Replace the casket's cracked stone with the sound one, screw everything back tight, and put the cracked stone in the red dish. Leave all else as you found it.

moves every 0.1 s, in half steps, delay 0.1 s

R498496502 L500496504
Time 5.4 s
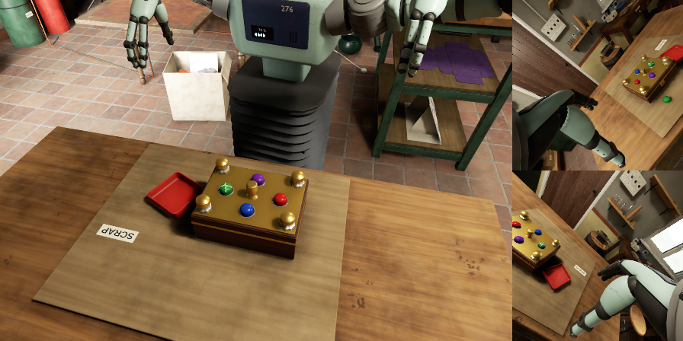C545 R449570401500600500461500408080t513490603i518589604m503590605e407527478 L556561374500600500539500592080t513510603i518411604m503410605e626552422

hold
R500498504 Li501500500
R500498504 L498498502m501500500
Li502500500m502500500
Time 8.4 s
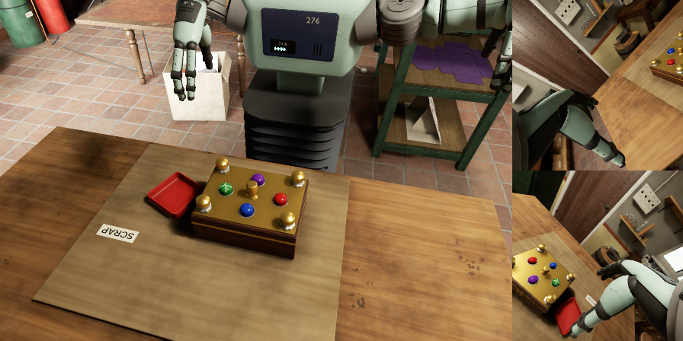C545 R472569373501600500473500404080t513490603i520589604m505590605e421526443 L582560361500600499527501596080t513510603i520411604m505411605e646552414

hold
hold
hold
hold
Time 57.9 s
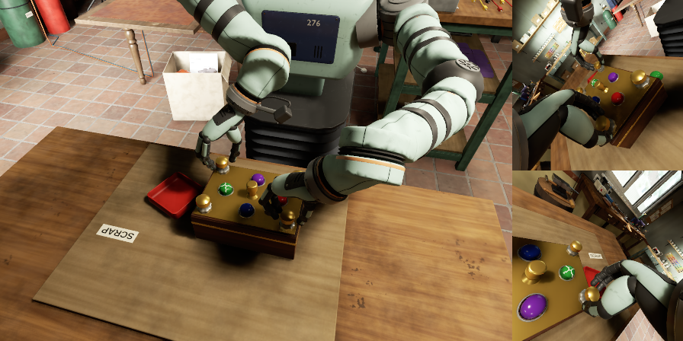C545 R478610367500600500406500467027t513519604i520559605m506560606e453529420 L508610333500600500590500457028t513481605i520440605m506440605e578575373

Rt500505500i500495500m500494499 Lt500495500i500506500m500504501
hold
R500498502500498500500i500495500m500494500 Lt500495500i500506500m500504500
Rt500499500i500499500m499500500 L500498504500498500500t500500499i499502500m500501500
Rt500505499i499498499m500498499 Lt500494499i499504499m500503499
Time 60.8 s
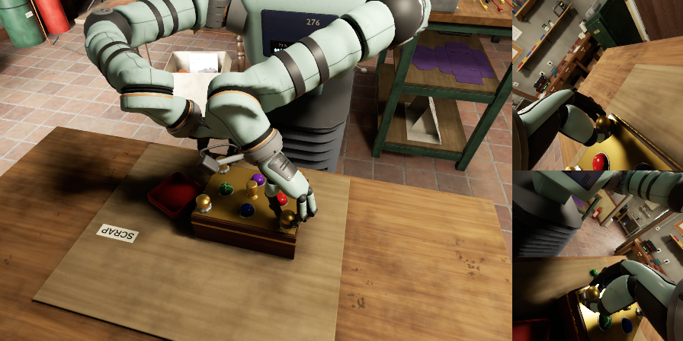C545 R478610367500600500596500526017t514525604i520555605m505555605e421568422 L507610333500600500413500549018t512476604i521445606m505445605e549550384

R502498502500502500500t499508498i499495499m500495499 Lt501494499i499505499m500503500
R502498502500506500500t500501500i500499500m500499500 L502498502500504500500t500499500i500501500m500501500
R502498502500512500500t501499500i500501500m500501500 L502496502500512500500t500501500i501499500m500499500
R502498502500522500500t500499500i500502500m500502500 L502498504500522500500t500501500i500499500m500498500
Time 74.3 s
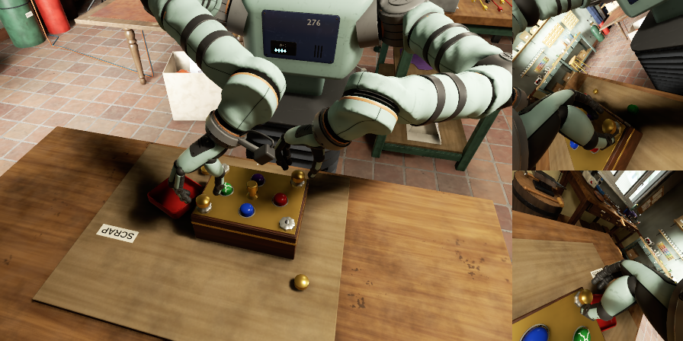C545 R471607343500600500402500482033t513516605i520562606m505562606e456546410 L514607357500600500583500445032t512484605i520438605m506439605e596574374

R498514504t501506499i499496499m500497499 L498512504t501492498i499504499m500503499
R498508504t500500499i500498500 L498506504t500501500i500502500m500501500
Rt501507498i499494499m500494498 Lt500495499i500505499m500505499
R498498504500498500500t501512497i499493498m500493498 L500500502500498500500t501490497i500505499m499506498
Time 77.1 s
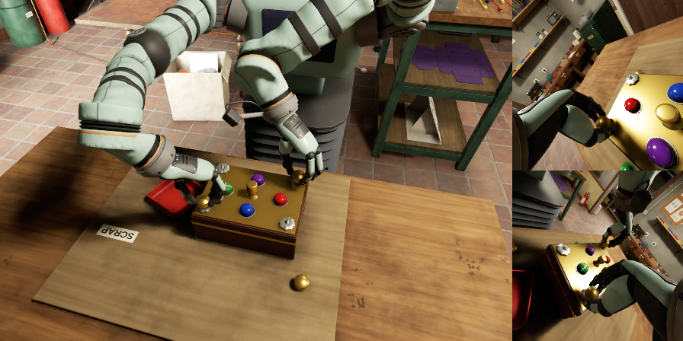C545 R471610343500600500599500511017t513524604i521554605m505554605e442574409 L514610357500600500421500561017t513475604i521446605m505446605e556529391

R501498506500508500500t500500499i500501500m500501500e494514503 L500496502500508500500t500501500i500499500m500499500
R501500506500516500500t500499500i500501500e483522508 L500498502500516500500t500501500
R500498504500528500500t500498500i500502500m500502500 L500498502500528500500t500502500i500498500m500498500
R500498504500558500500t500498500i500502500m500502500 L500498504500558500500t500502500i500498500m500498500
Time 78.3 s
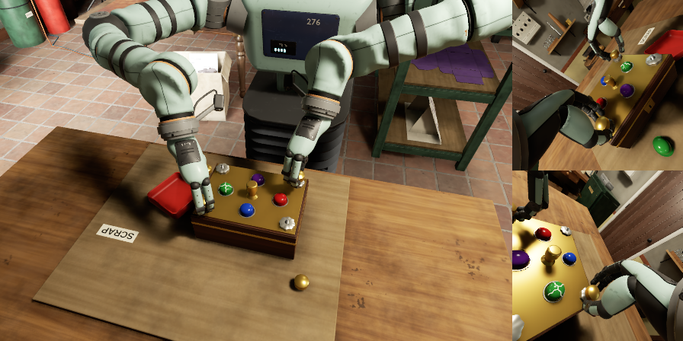C545 R471611344500600501518501402026t513520604i521560606m505559605e419570423 L514610358501600500555499583025t513479604i520442605m505441605e598543381

R500496500498604500500 L500498498500602502500e539568490
R500496500500604500500 L500498498502602502500
R500498502502606502500 L500498500502606500500t500501500
R500498502500610502500 L498498502500610502500
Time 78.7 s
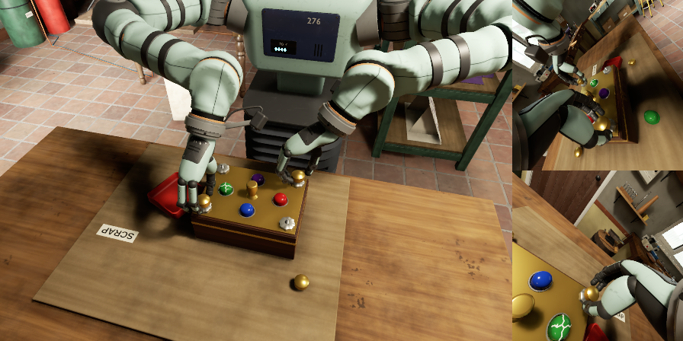C545 R471610343501600500443500418027t513519604i521560606m506559605e431560416 L514610357501600500598499519026t513480604i520441605m505441605e607556379

R500494502500610502500i499499500 L498498502502610502500t500501501
R502492504500582500500 L498498504502582502500m501500500
R502494504500538500500 L498498504500538500500
R501496506 L496496504
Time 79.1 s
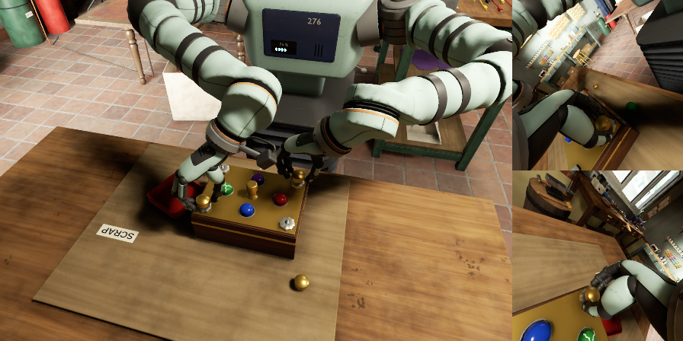C545 R471610343500600500402500481027t513519604i520559606m506559605e452554409 L514610357500600501584501445027t513481605i520441605m505441605e597567375

hold
hold
hold
hold
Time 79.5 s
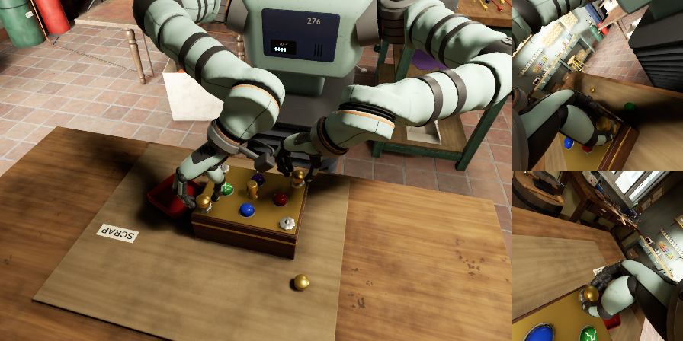C545 R471610343500600500402500483027t513519604i520559606m506559605e452554409 L514610357500600500583500444027t513481605i520441605m506441605e597567375

R500500502 L500498500
L500498502
hold
hold
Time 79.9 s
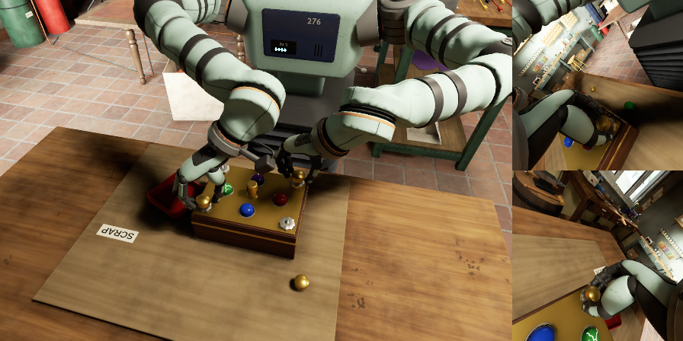C545 R471611343500600500402500482027t513519604i520559606m506559605e453554409 L514610357501600500583500444027t513481605i520441605m506441605e597567374

Ri500499500 Lt500498500m500501500
Rt500504500i500494500m500495500 Lt500494500i500504500m500505500
R498496502500498500500 L500498502500498500500
Ri500495500m500495500 Lt500495500i500504500m500505500
Rt500501501i500499500m499500500 Lt500498499i499500500m500501499
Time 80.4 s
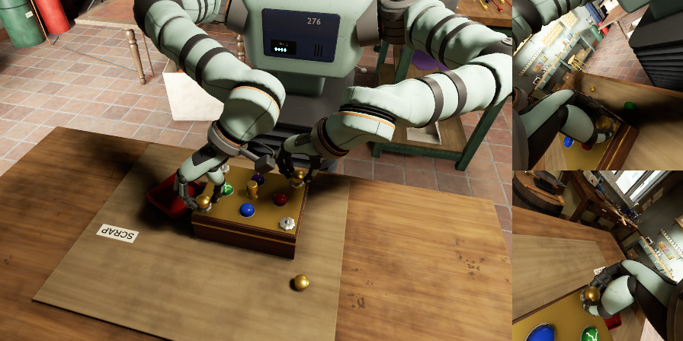C545 R471611343500600500402500482022t513522604i520556606m506556605e452554409 L514610357501600500583500445021t513477605i520443605m506444606e597567375

R500498504500498500500t500504499i500496499m499498499 Lt500493498i499502500m499504499
R500498504500496500500t501511497i499493498m499495498 L500496502500496500500t501486496i499505499m499506498
R500496502500484500500t501516495i499491497m500492497 L500496502500482500500t502483495i499507498m499508497
R500496502500464500500t500512497i499492498m500494498 L498496504498464500500i499507498
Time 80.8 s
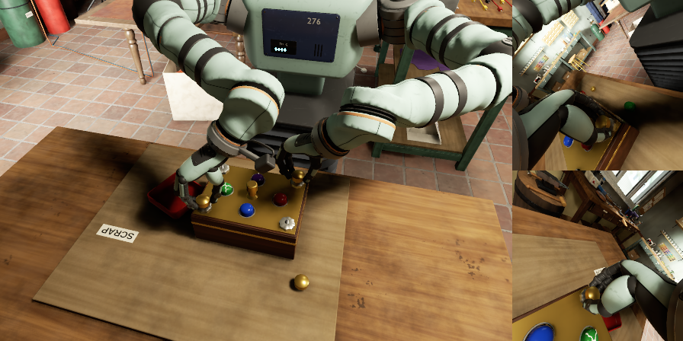C545 R471611343500600500402500480019t513523604i520554606m505555605e452554409 L514610357501600500584500446019t513476604i520444605m505444606e597567375

R498496504500434500500t500510498 L498498504498434500500t501484495i499508498m500509497e539472512
R498498504500406498500i499493498e412524527 L498498502500406500500
R498498504500396498500t500511497m500494498 L498496504500396500500
R498496504500394500500t501513496i498492497m500493497 L498496504498394500500
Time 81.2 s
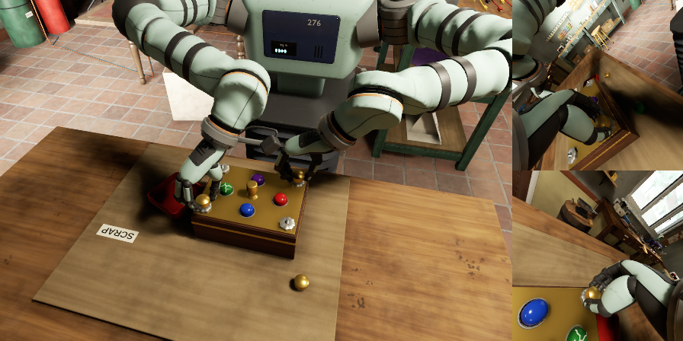C545 R471611343500600500422500438018t513523604i520554606m505555605e439557413 L514611357501600500600499491017t513475604i520445605m505445605e605560377

R498498504500394500500t501515495i498491497m500492497 L498498504500394502500
R498498504500396498500 L498498502500396502500
R498498504500394498500 L498496502500394500500
R498498502500392498500 L498496502498390498500
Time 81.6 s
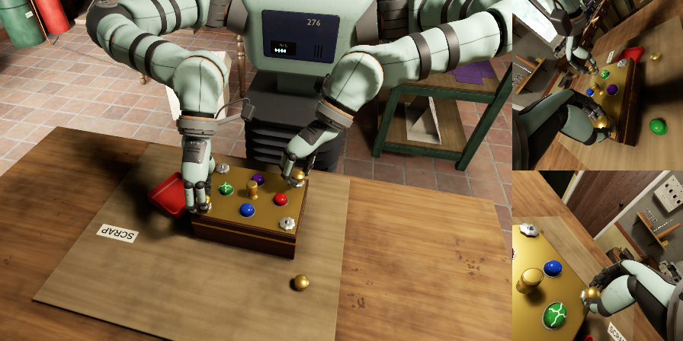C545 R472611343499600501490500401017t514524604i520554605m505555605e422566421 L514610357500600501576499565017t512475604i520445605m505445605e603546381

R498498502500390498500 L498498502498390498500
R498498502502390498500 L498496500498390498500
R498498500502390498500 L498496500498388498500t504483495
R498498500500390498500 L500498500498388498500
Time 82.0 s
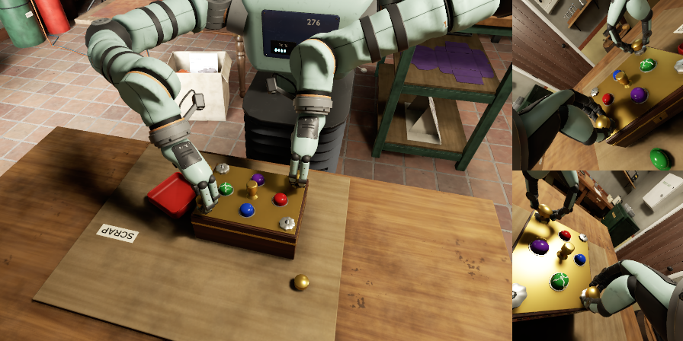C545 R471610343499600500566501425017t514524604i520554605m505554605e419575423 L514610357499600501505499600017t511475604i521445605m505445605e584536382

R500498500500392498500t498514496 L500498500500392498500
R500496500502398500500 L500496500500398498500
R502496500502426500500 L498496500500426498500
R502498502500466500500 L498496500500466498500
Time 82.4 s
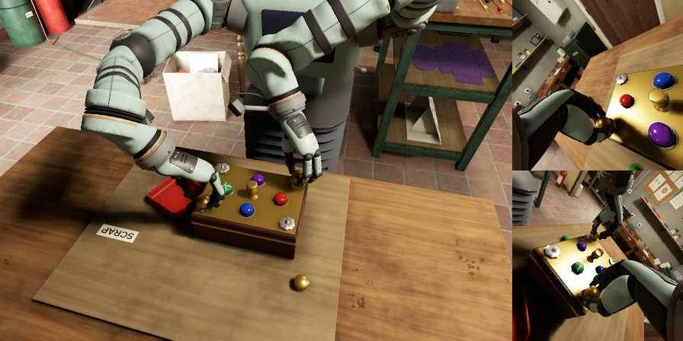C545 R471610343500600500600500502017t515525604i520555606m505555605e440576410 L514610357499600500426500567017t512476605i520446605m505446605e558529391

hold
hold
R500498502500500500500
hold
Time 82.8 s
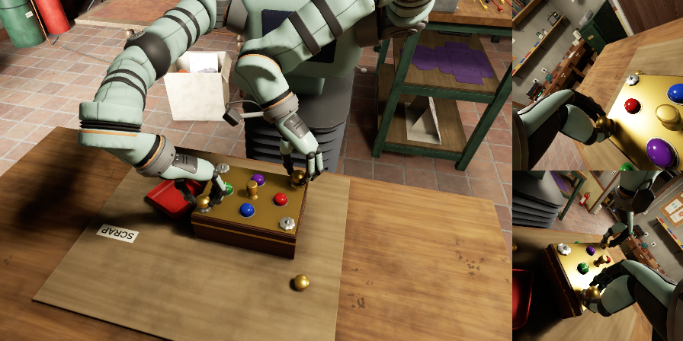C545 R471610343500600499599500511017t515524604i520554606m505555605e442576409 L514610357500600499421500561017t512476605i520446605m505446605e557529391

hold
Rt497514496i498489497
hold
R502498502502502500500t498508498i499494499m500496499 L500498500502502500500t502490497i499504499m500504498
R502498502502506502500t500501500i500499500m500499500 L500498500502506500500t500499500i500501500m500501500
R502498502502514502500t501499500i500501500m500501500 L500498500502514498500t500501500i500499500m500499500
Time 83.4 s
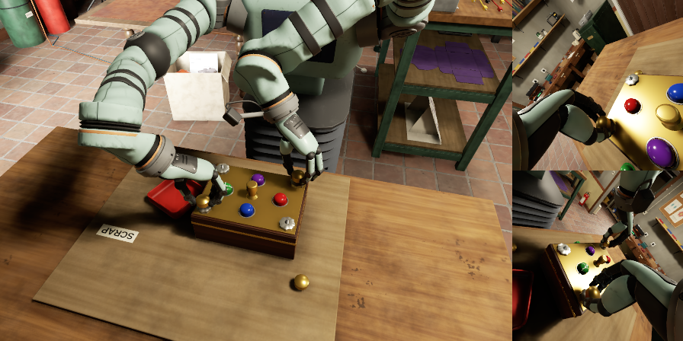C545 R471610343501600499599499510018t514524604i520555606m505555605e442576409 L514610357500600499421500562018t512476605i520446605m505446605e557529391

R502498502502524500500t500499500i500502500m500502500e479520510 L500498500502524498500t500501500i500498500m500498500
R502498502502546500500t500498500i500502500m500502500 L500498502502544500500t500501500i500497500m500497500
R502496504500578500500t500498500i500503500m500503500 L502498504500578500500t500502500i500496500m500497500
R503496506500600500500t500497499i500503499 L503498506500602500500t501504499m500496500
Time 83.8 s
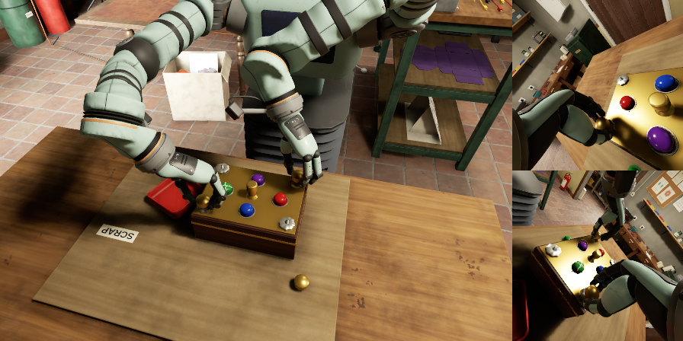C545 R471611343499600500598501482023t515522605i521557606m505557605e435579412 L514610357500600500441500581023t512479605i520443605m505443606e562529389

R503496506500608500500t500499500 L503496506500608500500m500498500
R504496504500610498500 L504496502500610502500t501502499
R504498502498610498500t499500500 L504498500502610502500t501500500
R504498502500610498500t499499500 L504498500502610500500t500499500
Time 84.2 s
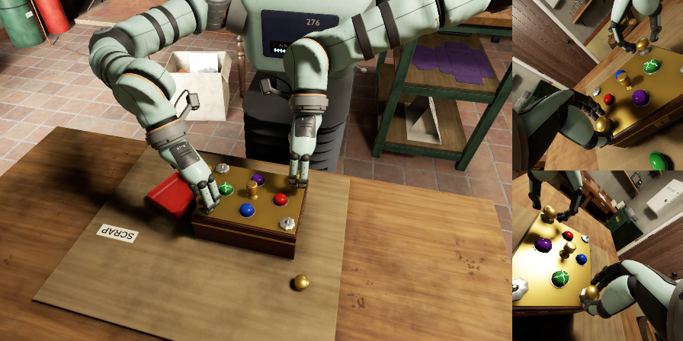C545 R471611343499600501555501416027t514520604i521560605m505559605e420578423 L514610357500600500519500598029t512482604i520441605m505440606e584536382

R502498502500610498500 L504498500500610500500
R500496502498608500500t499499500 L504498502500608502500
R500496502498604500500 L502498500500604502500
R500496500500604500500 L500498498500602502500e523572486
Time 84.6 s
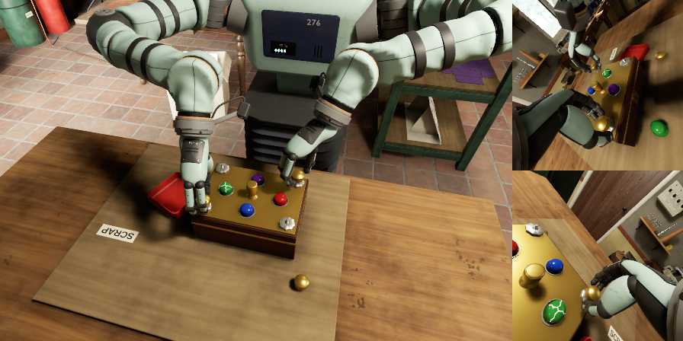C545 R471611343500600500477500403027t513519604i521560605m505559605e422569421 L514610357501600500584499554028t513481604i520441605m505440606e604547381

R500496500502606502500 L500498498502606502500
R500496500502608502500e598454458 L500498500502610502500
R500496502500610502500 L498496502502612502500
R500494504500598502500 L498496504500596502500
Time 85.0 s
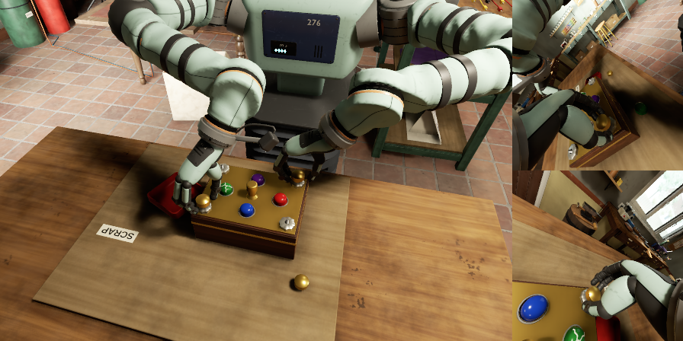C545 R471611343501600500414501449028t513519604i521560605m505559605e439559412 L515610356501600500597499476028t513481604i520441605m505440606e605562377

R500492504500556500500 L497496506500556502500
R500492504500518500500
R501496506 L498496504
hold
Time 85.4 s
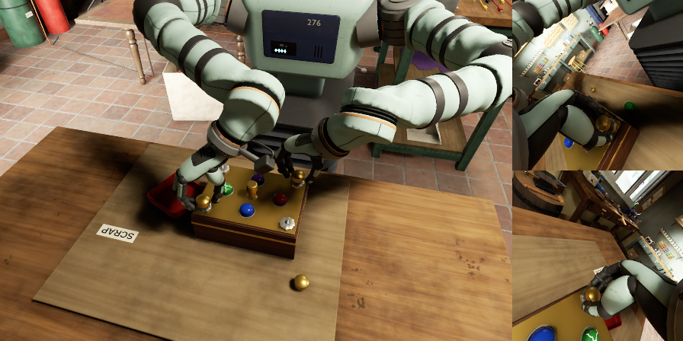C545 R471610343500600500401500483028t513519604i521560605m505559605e452555408 L514610357500600500583501444028t513481604i520441605m505440606e597568374

L500498502
Rt500501500i499499500m500499500 Li500501500m500502499
Rt500504500i499495500m500495500 Lt500496500i500505500m500506499
R498498504500498500500 Lm500505500
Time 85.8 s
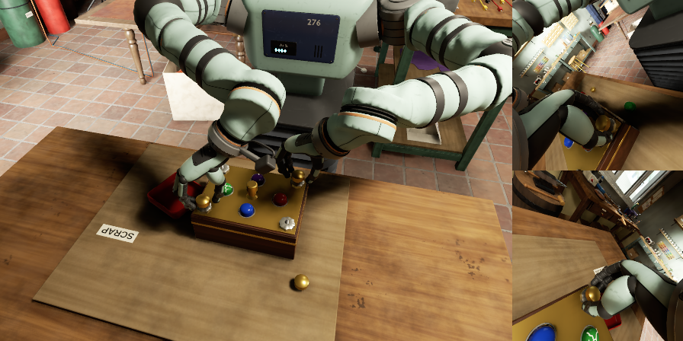C545 R472610343500600500402500483027t513520604i520560605m505559605e452555408 L514610357500600500583500444027t513481604i520441605m505441605e597568374

Rt499504500i500495500m500495500 L498498504498498498500t500496500i500505500m500504500
Rt499504500i500496500m500500499 L500498502t500496500i499499500m500499500
R500496502500498500500i500499500m500498499 L502496502500498500500t500499500i499501500m500501500
Rt501509498i499496499m500495498 Lt501494499i499504499m500504499
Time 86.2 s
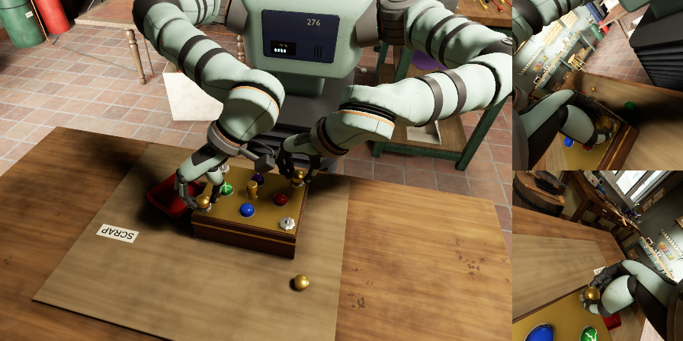C545 R471611343500600500402500481020t513523605i520555606m505556605e452555408 L514610357501600500584499445021t513477604i520443606m505444605e597567374

R500496504498488500500t501512496i499494498m500493497 L500498502500488500500t501489497i499509498m500508497
R498496504498472500500t501510497i499495498m500494498 L498498502500472500500t501486495i499510497m500509496
R498498504500444500500t501511497i499494498m500492498 L500498502500442500500t501486496
R500498504502412500500m500493498 L502498502498412500500t501486496i499510497m500509497e548458519
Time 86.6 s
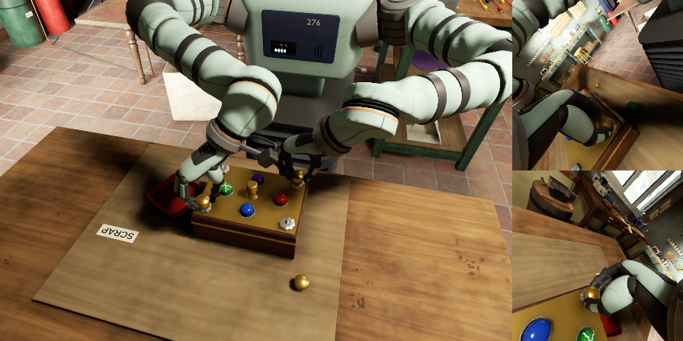C545 R471611343500600500406500466018t514524604i520555605m505555605e449555409 L514610357501600500591499460018t512476604i520445605m505446605e599567375

R500496504502396498500t500512497i500494499 L500496502498396500500
R498498504500394498500t500513496i499493498m500492497 L500496504500394500500t502486496
R498498502498396498500t500515495i499491498m500491497 L500498504500396502500
R500498502500396500500 L500498504498396502500
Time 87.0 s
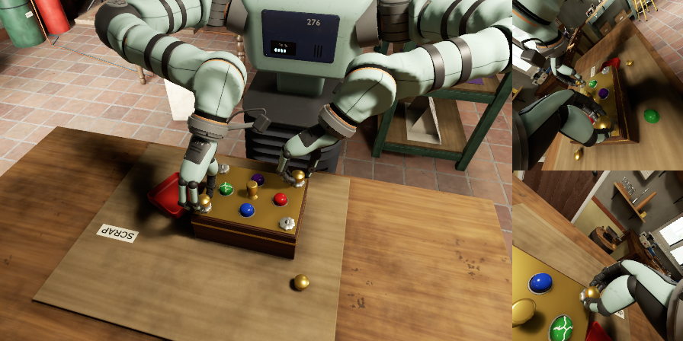C545 R471610343500600501456500410017t514524604i520555605m505555605e430563416 L514610357501600500594499534017t512476604i521446605m506446605e607554379

R500498502500394500500i499492498 L500496504498394500500
R500498502500390498500 L498498504500392500500
R498498502500390498500 L498498502498390500500
R498498502500390500500 L498496502498388498500
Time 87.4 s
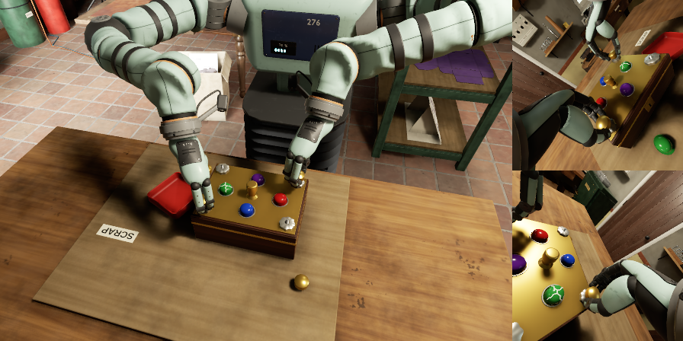C545 R471610343500600501535501406017t514524604i520554605m505554605e419573423 L514610357500600501541499591017t511476604i521446605m506446605e598543381

R500498502500390500500 L498496502498388498500t505485495
R500498502500390500500 L498498502498390498500
R500498502500392500500 L498496502498392498500
R500498502500394500500 L498496502500396498500
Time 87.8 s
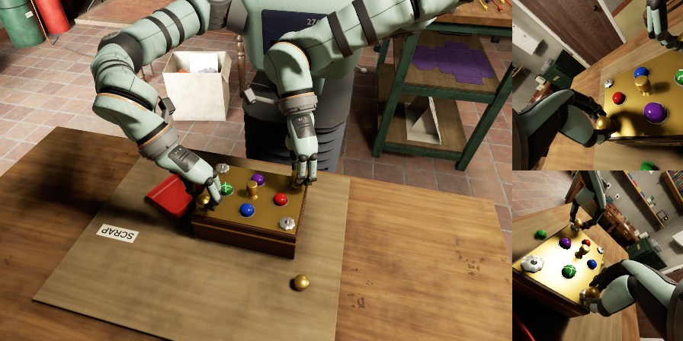C545 R471610343500600500592500462017t514524604i520554605m505554605e425579419 L514610357500600500460500592017t511477604i521447605m506447605e574532384

R502498502500414500500 L498496500500414498500e409492533
R502498502498454502500 L498496500498454500500
L498496500498486500500
Rt498514496i499493498m500493498 Lt506483495i498507498m499507497
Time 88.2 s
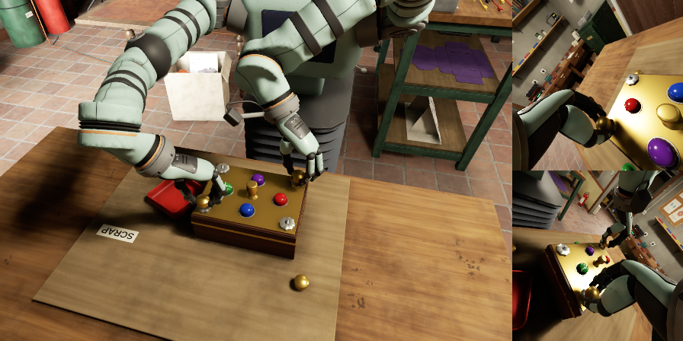C545 R471610343501600500599499511017t515524604i520554605m505554605e442576409 L514610357500600499421500561017t511477604i521447605m506447605e557529391

Rt498513496i499494498m500494498
L500498502500500500500
R500498502500500500500
hold
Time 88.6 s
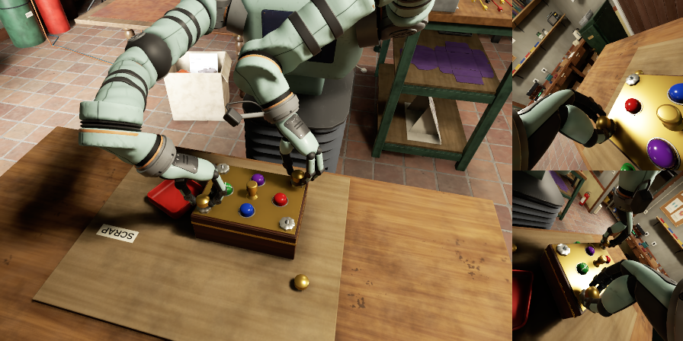C545 R471610343500600500599500511017t514524604i521554605m505554606e442576409 L514610357500600499421500561018t513477604i521446605m505447605e557529391

L500498500
L502498502
hold
hold
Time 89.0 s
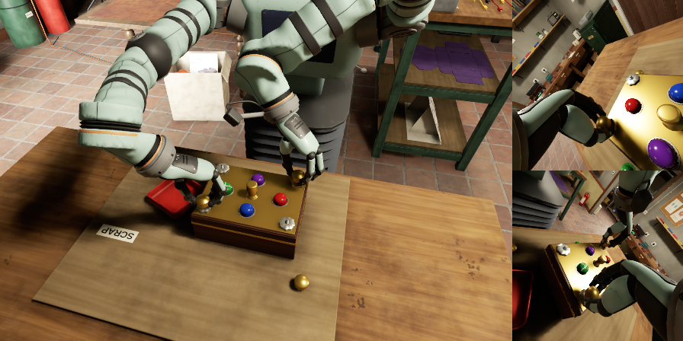C545 R471610343500600500599500511017t514524604i521554605m505554606e442576409 L514610357500600499421500561017t515477604i521446605m505447605e557529391

Lt501484496
Rt498510497i499495498m500494498 L500498500t501487496i498506498m500505498
R500498504500504500500t499504499i499498499m500498499 L500498500500504500500t500495499i499502499m500502499
R500498504500508500500t500499500i500501500m500501500 L500496500500508500500t500501500i500499500m500499500
R500498502500518500500t500499500m500501500 L498496500500518500500m500499500
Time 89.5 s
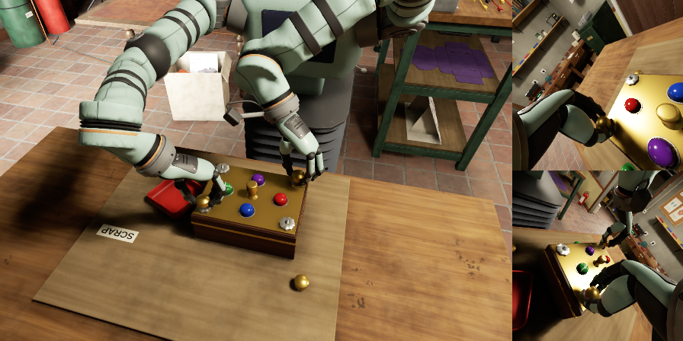C545 R471610343500600500600500509018t514523604i520555605m505555606e442576409 L514610357500600499422500563019t514477604i520446605m505446605e557529391

R500498502500530500500t500498500i500502500m500502500 L498498502500532500500t501502500i501498500m500498500
R500498504500560502500t500498500i500502500m500502500 L502498504502562500500t501502500i500497500m500498500
R500498504500592502500t500497500i500503500m500503500 L502498504502592500500t500503500i500497500m500498500
R502496504500608500500t500498500i500503500 L502496504500606500500
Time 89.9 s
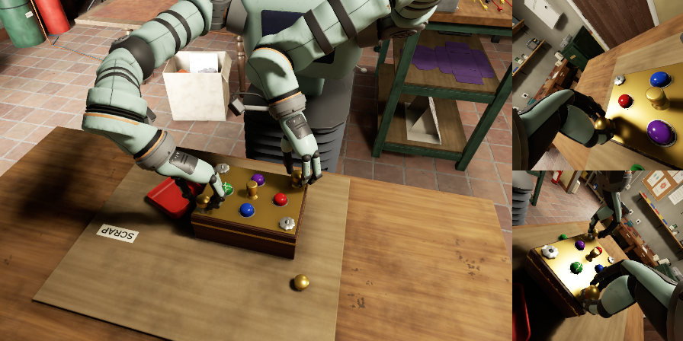C545 R471611343499600501596501474023t514521604i521557605m505557606e432579414 L514610357500600501449500586023t515479604i521443605m505443605e564529389

R502496504498610498500t500499500 L502496504500608500500t500501500i500498500m500498500
R504496504498610498500i500501500m500502500 L504498502500608502500
R504496502498608498500t499500500 L504498500500610502500t499500500
R502496502500608498500 L504498500500610502500
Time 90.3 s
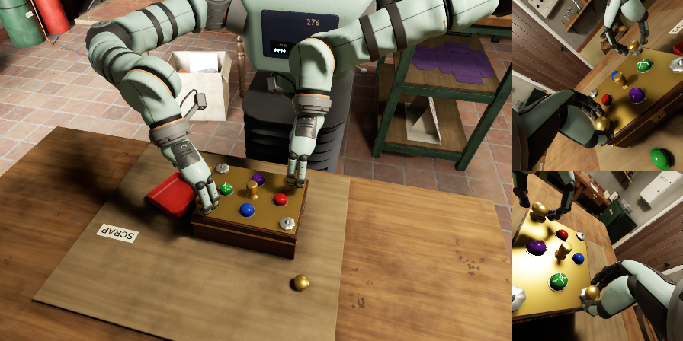C545 R471611344499600501546501411027t514520604i521560605m505559606e419575423 L514610357501600500529499596027t514481604i521441605m505441605e587537382

R502496502500610498500t499499500i499500500 L504500500502610502500
R502496502498608500500m500500499 L504500500502606500500t499500500m501499500
R500496500498604502500 L500496500500602502500e537566490
R498496500500604500500 L498496500500602502500
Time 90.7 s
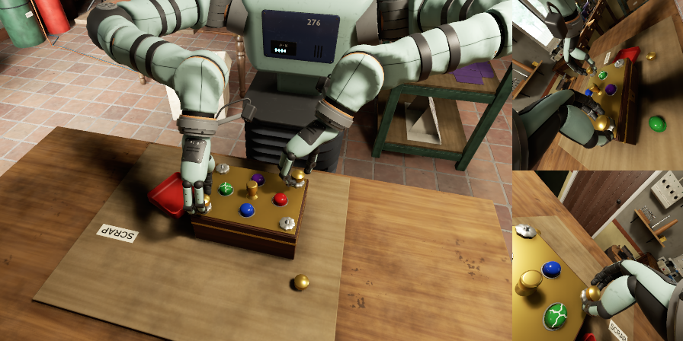C545 R471611343500600500467500406028t513519604i520560605m505560605e424566420 L514610357502600500589498545027t513481604i521441605m505441605e605548381

R500496502500608500500 L500498500502606502500
R500496502502610502500 L498500502504610502500
R500496502502610502500 L498498502502610502500
R500494502500578502500 L498496502500578502500
